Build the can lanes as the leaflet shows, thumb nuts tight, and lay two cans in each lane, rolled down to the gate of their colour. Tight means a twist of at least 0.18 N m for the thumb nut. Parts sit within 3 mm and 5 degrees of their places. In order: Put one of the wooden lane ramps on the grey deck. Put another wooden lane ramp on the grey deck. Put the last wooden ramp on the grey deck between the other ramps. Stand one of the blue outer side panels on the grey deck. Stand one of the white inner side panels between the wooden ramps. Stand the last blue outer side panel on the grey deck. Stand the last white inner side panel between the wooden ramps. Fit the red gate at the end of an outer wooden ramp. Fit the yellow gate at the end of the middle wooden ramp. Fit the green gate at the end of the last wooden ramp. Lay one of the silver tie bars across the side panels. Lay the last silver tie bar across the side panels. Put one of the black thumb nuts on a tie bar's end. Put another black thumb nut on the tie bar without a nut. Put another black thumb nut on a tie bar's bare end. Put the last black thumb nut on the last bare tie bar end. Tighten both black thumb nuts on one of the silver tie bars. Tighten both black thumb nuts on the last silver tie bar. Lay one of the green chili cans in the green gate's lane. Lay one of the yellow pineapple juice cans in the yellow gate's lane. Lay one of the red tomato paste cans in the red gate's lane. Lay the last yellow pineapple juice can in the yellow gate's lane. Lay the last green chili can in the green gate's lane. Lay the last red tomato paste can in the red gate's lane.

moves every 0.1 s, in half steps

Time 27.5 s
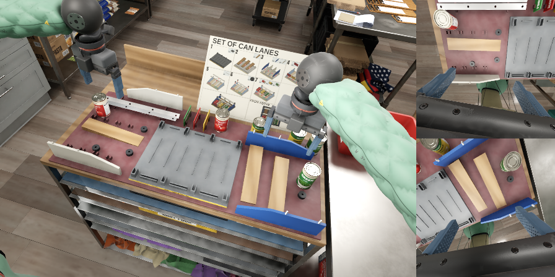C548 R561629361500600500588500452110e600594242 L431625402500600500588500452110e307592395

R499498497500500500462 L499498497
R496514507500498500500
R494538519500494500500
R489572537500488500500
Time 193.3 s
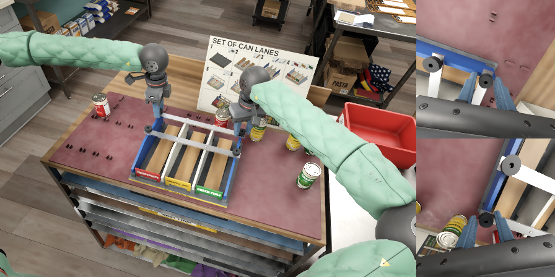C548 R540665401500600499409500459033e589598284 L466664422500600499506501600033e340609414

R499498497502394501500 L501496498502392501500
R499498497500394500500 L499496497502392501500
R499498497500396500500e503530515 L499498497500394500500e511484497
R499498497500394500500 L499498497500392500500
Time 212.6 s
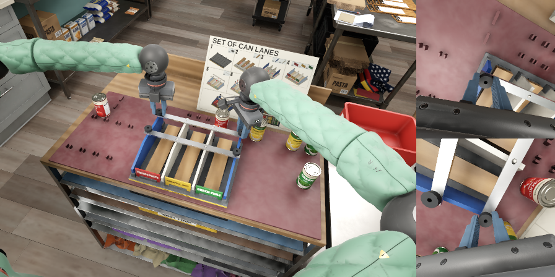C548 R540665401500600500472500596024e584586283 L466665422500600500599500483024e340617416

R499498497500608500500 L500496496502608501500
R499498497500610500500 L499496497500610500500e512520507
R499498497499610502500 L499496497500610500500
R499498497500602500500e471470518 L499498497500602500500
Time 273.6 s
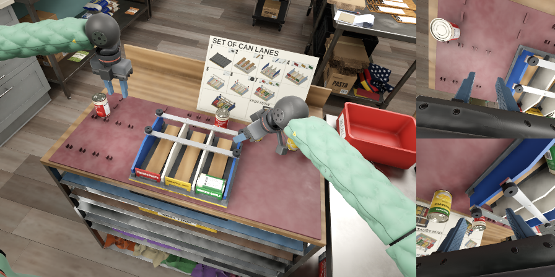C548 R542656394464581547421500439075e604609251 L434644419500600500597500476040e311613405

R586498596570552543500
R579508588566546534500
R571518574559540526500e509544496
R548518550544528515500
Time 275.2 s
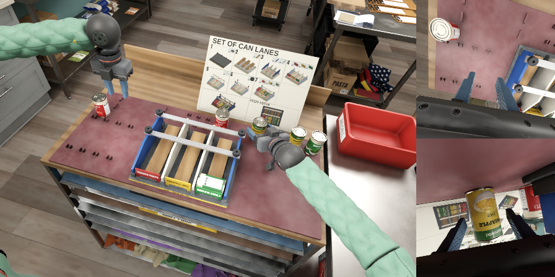C548 R559675419474534590404500472075e609635250 L434644419500600500597500476040e311613405

R495524504
hold
hold
R497496498500500500460
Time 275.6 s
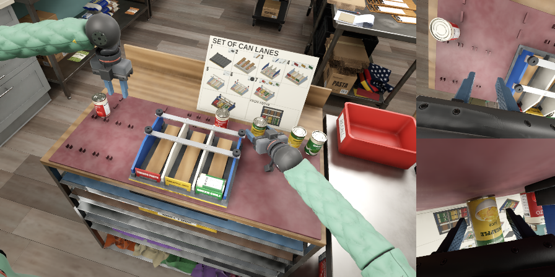C548 R559679420474534590404501472075e609638251 L434644419500600500597500476040e311613405

R497498498500500500460
R498498499500500500460
R498498499500500500460
R497498498500500500490
R497498498500500500490
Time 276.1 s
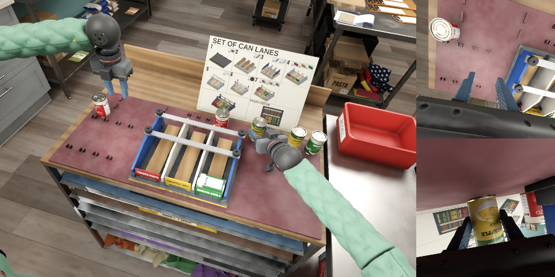C548 R559679420474534590404500472052e609638251 L434644419500600500597500476040e311613405

R498498499500500500490
Re498490512
hold
hold
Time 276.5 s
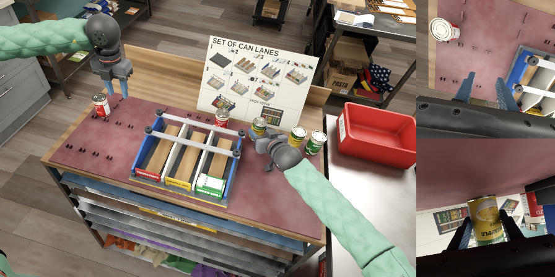C548 R559679420473534590404500472052e609637251 L434644419500600500597500476040e311614405

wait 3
R497498498
R496498500
hold
hold
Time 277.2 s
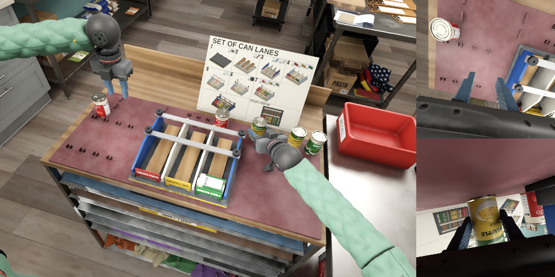C548 R559679420474534590404500472052e609638251 L434644419500600500597500476040e311614405

R493472496498504499500
R488442493494510499500e498480508
R475412484483522497500e496466511
R463396472472536496500e492456527
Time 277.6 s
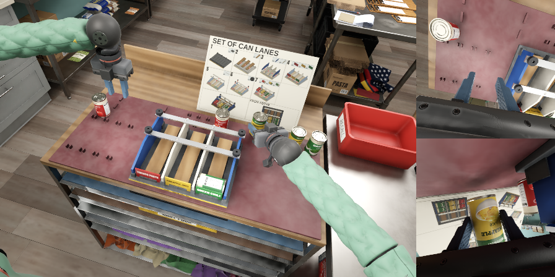C548 R557669419481540590402500480052e609634251 L435644419500600500597500476040e311613405

R453394465465548497500e485432544
R447394459459556500500e474406568
R438422452453564506500e462400589
R429448442448572512500e450398607
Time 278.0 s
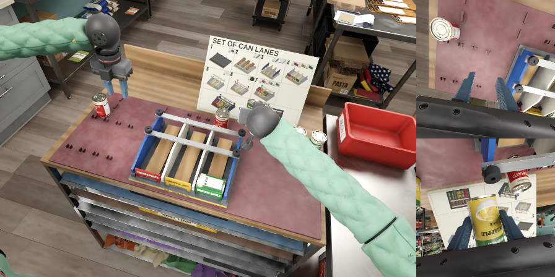C548 R546650411513564576402499519052e604617261 L434644419500600500597500476040e311613405

R423478437445576520500e442410612
R418496434449576526500e443434608
R412510433453576536500e448460597
R410516432457578540500e458482584
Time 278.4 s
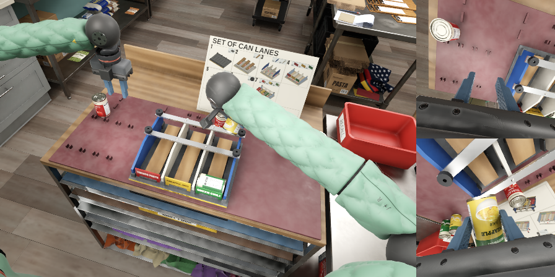C548 R530648397529589534427498568052e593602280 L434644419500600500597500476040e311613405

R410518436465576547500e474506563
R404520438471576552500e487522543
R404522442479576555500e504540521
R400522445487576557500e515548502
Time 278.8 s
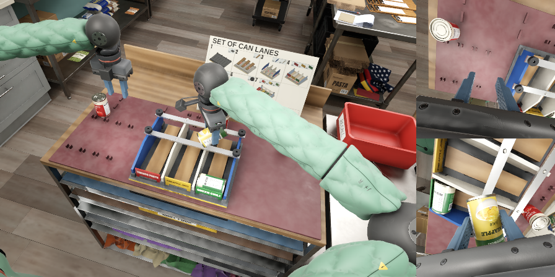C548 R510653384505600503474498597052e590604287 L434644419500600500597500476040e311613405

R408524451494570556500e525552484
R418524459500562550500
R439520470502548538500
R458514481503532527500
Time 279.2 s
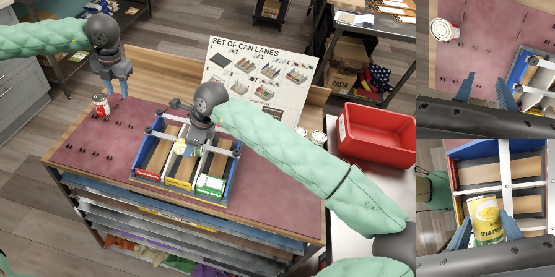C548 R493659376473596506519499598052e596612282 L434644419500600500597500476040e311613405

R478506490503518515500
hold
R497498496
hold
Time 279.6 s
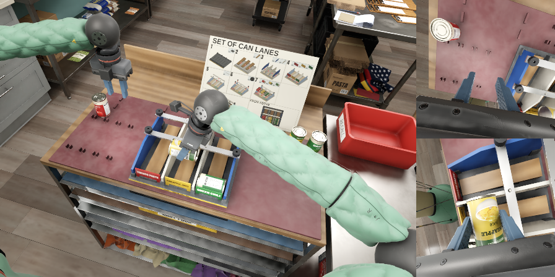C548 R491660375467594509527500596052e597614280 L434644419500600500597500476040e311613405

hold
R502496497
hold
R505496496
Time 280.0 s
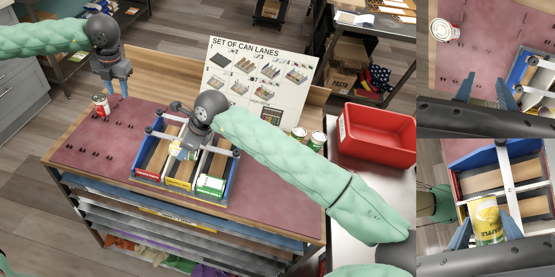C548 R491660375467594509527500596052e597615280 L434644419500600500597500476040e311613405

R505496496
hold
hold
R500520496
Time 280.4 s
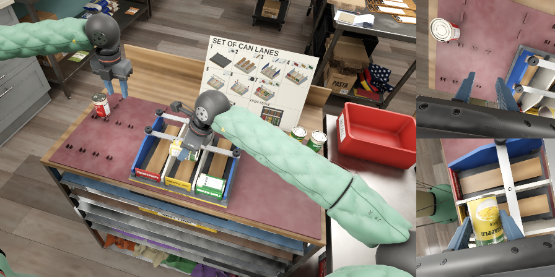C548 R491660375467594509527500596052e597615280 L434644419500600500597500476040e311613405

R502546497
R502558497
R502554497
R500544496
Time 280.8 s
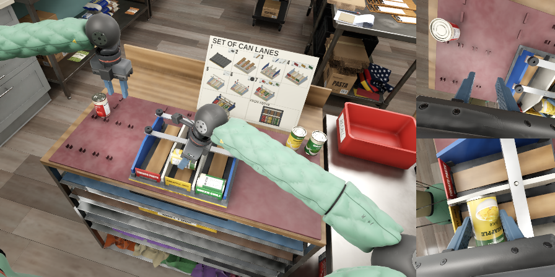C548 R491673375467594509527500596052e598620280 L434644419500600500597500476040e311613405

R500536496
R499526497
R501520498e498510508
R502510497
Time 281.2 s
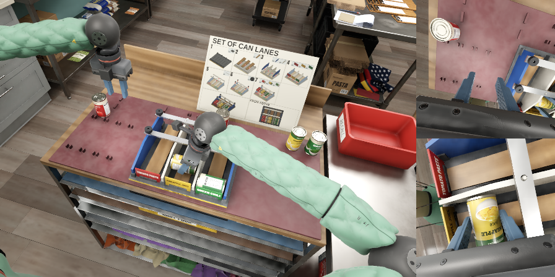C548 R491678375467594509527500596052e599623281 L434644419500600500597500476040e311613405

hold
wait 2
R501500498500500500510
hold
R501498498
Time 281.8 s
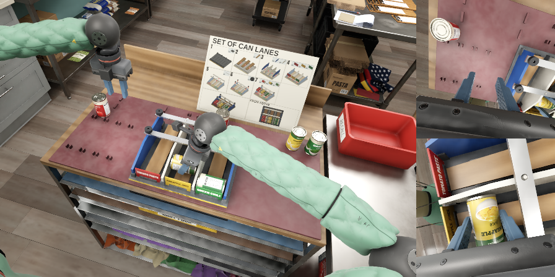C548 R491678374467594510527500596058e599623280 L434644419500600500597500476040e311613405

R500496496
R496486486
R493476476
R491462470
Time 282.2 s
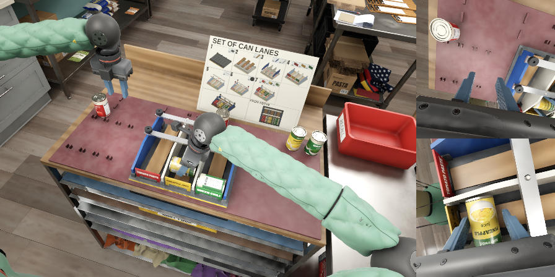C548 R491676372467594510527500596062e599622279 L434644419500600500597500476040e311613405

R493452471
R497442480
R499442490
R498462495
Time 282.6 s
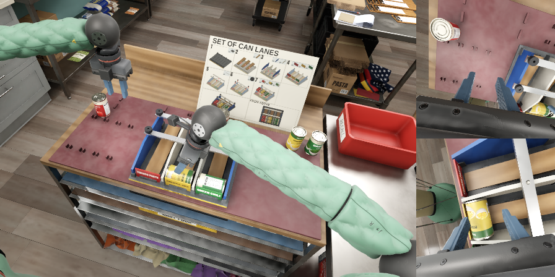C548 R490665368467594510527499596062e599617276 L434644419500600500597500476040e311613405

hold
hold
hold
R527490501499490497500 L485506506486488504535
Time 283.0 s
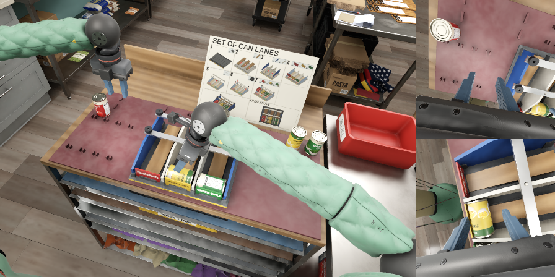C548 R490664368467594510527500596062e599616276 L434644419500600500597500476040e311613405

R555482503498476495500 L466516516469474506500
R588476510497462489500 L449526529449458506500
R610472513499452486500e505504487 L441530536437446502500
R624466516501448482500e503496486 L436532542431442496500
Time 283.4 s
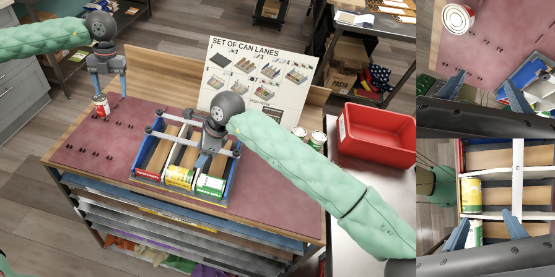C548 R506660371472596501502500600062e600617273 L425649425502594467600499504075e305621404

R631462516502444480500 L436530545428440490500
R629464515503444481500 L441528545433440481500e441560474
R637464517505444482500 L442528550434438475500e434560466
R634464517507444483500 L449522550441444470500e440556464
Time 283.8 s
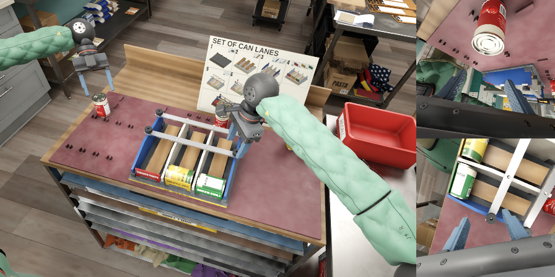C548 R534652376486599495462499593062e602616268 L411656435536565434588500548075e290633396

R633464519507444483500 L456518546449450467500e445548463
R618466518509450484500 L469512535467462473500
R605470517510456487500 L477508524478474481500
R577476510508468490500 L491500511490488490500
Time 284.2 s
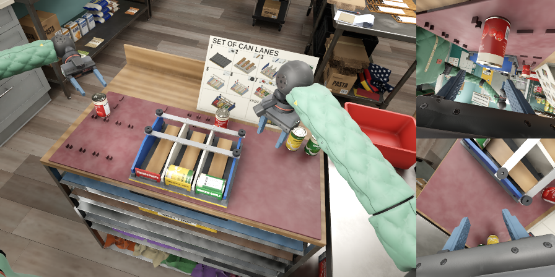C548 R558646380497600497431500573062e603617265 L404660444566536434571500571075e279641388

R553486507506478494500
R526492503
R509496500
R501496498501500498500
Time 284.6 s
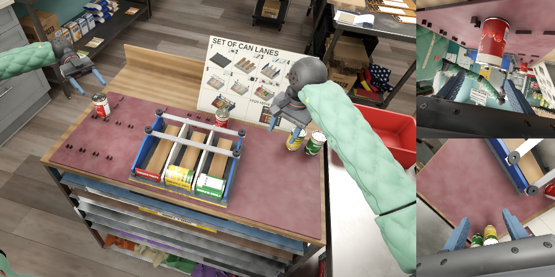C548 R565644382499600500424500565062e603617264 L403660444568534435569500572075e279642387

hold
hold
hold
L503496495
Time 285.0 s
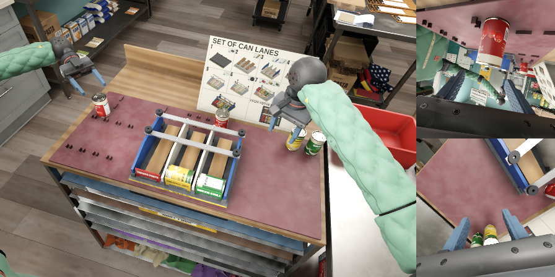C548 R565644382500600500424500565062e603617264 L403660444568534435569500572075e279642387

L506496494
hold
hold
hold
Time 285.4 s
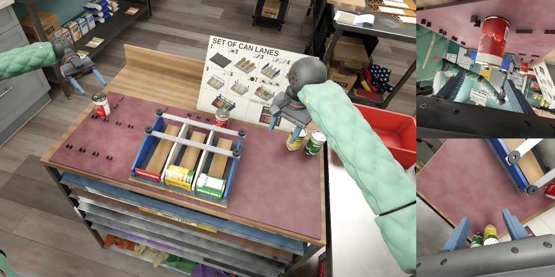C548 R565644382500600500424500566062e603617264 L404660444568534435569500572075e279642388

L505522491
L510548487
L513562484
L515560485
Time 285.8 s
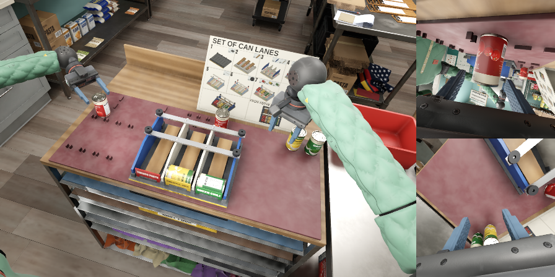C548 R565644382500600500424500566062e603617264 L406670442568534435570500572075e279644388

L512554486
R500498496 L510542487
L505524491e512502511
hold
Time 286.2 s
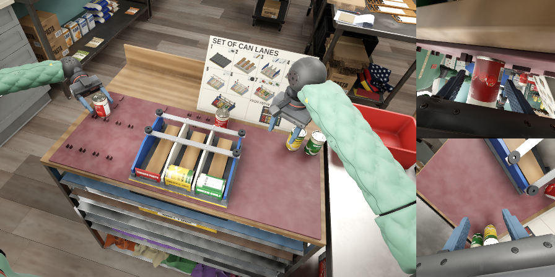C548 R565644382500600500424500566062e603617264 L408678440568534435569500572075e279646388

hold
L502496497500500500460
L502496497500500500460
L501496498500500500460
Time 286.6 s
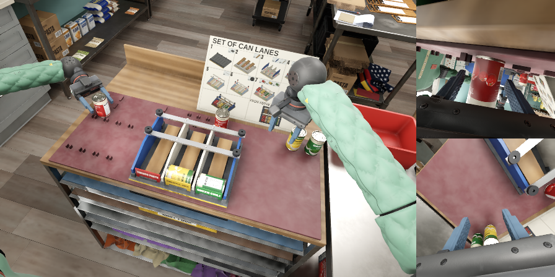C548 R565644382500600500424500566062e603616264 L408678440568534435569500572075e279645388

hold
L499496497500500500460
L500496496500500500490
L500496496500500500490
L502496497500500500490
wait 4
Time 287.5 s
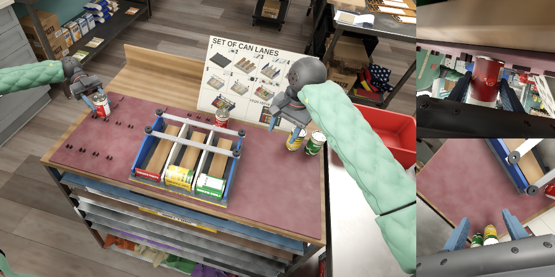C548 R565644382500600500424500566062e603616264 L408678440568534435569500572052e279645388

L501472498
L503446495502500501500
L517432482510496508500
L533436466515492518500
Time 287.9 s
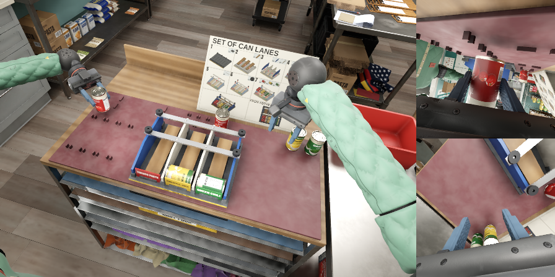C548 R565644382500600500424500566062e603616264 L410669438567539437568500573052e279644388

L553446445526488528500
L571458430534484537500e517456511
L579468423536482543500
L579470423537482545500
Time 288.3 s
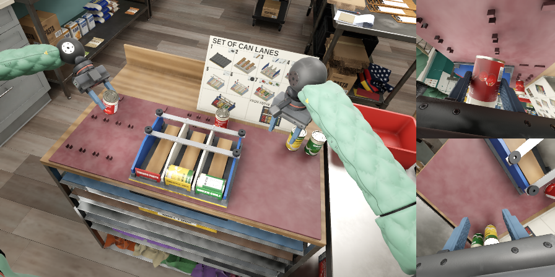C548 R566644382500600500425500566062e603616263 L425661424558570457559500581052e280635389

L579472420536482547500
L576472421533482548500e588420551
L577470419532482550500e613402556
L574468420529482551500e635392554
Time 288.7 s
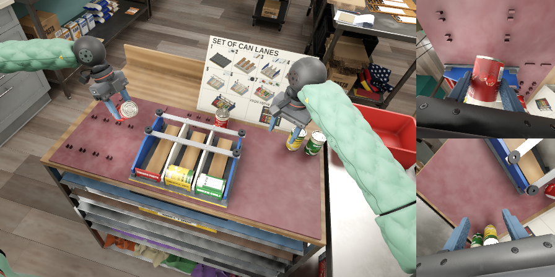C548 R565644382500600500424500566062e603616264 L442656408531593483548500588052e296619398

L571468421526482551500e652400552
L564472426524484548500e658410542
L560482428522484547500e664410530
L560490428520484546500e673410518
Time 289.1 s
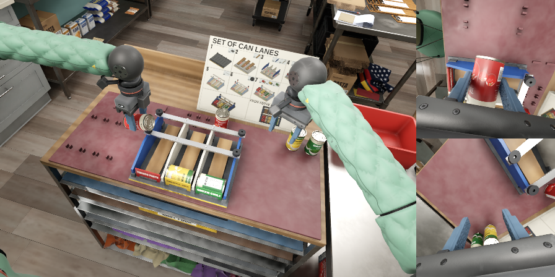C548 R566644382500600500424500565062e603616264 L456652394497600501536500593052e327598406

L557506434517486544500e671426510
L549524440514488537500e658448503
L538532452510490531500
L523528467507492520500
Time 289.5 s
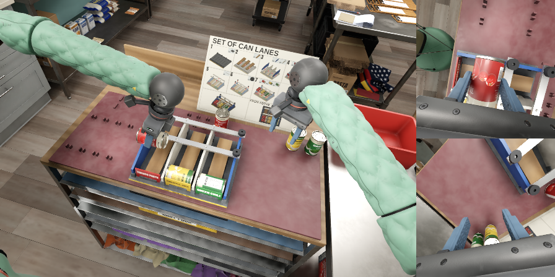C548 R566644381499600500424500566062e603616264 L466657382471595509528500596052e359584407

L511518481503496511500
hold
hold
hold
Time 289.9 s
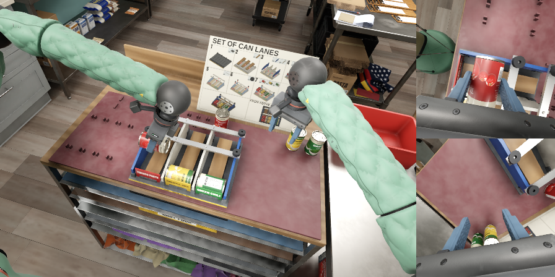C548 R566644382500600500424500566062e603616264 L467659381468594509527500596052e365584407

hold
hold
hold
L495498502
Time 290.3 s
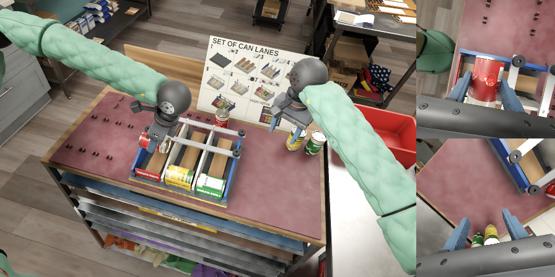C548 R566644381500600500425500566062e603616264 L467659381468594509527500596052e365584407

hold
L495496502
hold
hold
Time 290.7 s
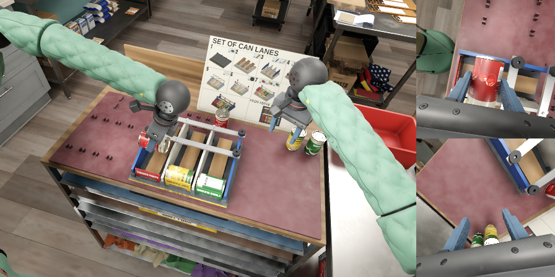C548 R566644382500600500424500566062e603616264 L467659381468594509527500596052e364584408

L497522498
L497546498
L498558499e522532514
L498556499e523528513
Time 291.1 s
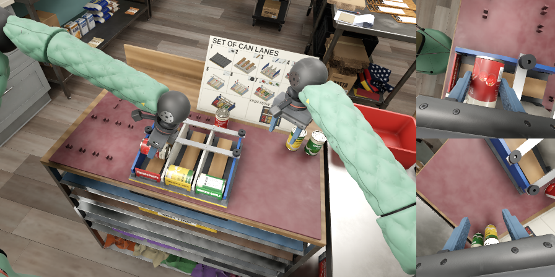C548 R566644382500600500424500566062e603616264 L467669381467594509527500596052e366588409

L498544499
L497534498
L497526498500500500500
L497520498
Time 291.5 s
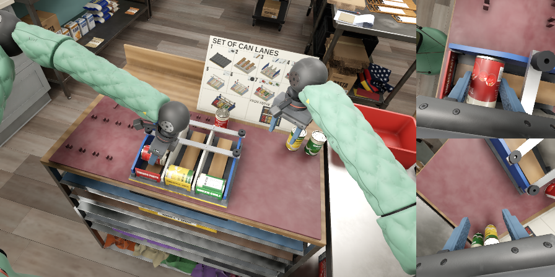C548 R566644381500600500424500566062e603616264 L467676381468594509527500596052e368591411

L498510499
hold
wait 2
L497498498500500500510
hold
